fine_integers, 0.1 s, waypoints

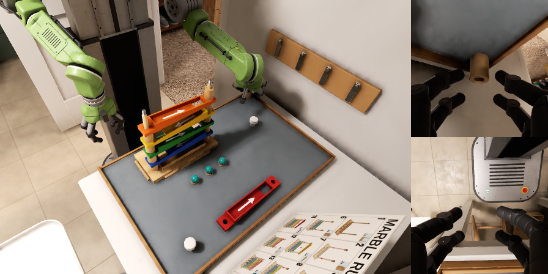R 134 -185 799, -9 0 -100, 0 100 0, 44, tips 18 -30 146, 18 30 147, -18 30 146, -18 -30 147. L 252 365 812, -33 55 -77, -86 -50 0, 40, tips 18 28 146, 18 -28 147, -18 -28 147, -18 28 146. Base. Camera 751 -303 1446, -48 44 -76, 62 78 6
13357,-18479,79937,-63,-30539,-43,4357,1818,-2967,14648,1842,2990,14664,-1842,2980,14628,-1842,-2969,14671,25222,36534,81202,-23155,13300,8446,3966,1825,2762,14649,1842,-2804,14685,-1842,-2778,14682,-1842,2796,14630,0,0,0

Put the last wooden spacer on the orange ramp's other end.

13395,-18470,79931,22,-30613,-37,4366,1818,-2975,14646,1842,3003,14659,-1842,2942,14622,-1842,-2979,14665,25222,36534,81202,-23104,13290,8369,3211,1825,2212,14649,1842,-2204,14685,-1842,-2178,14682,-1842,2296,14630,-17,-9,-1
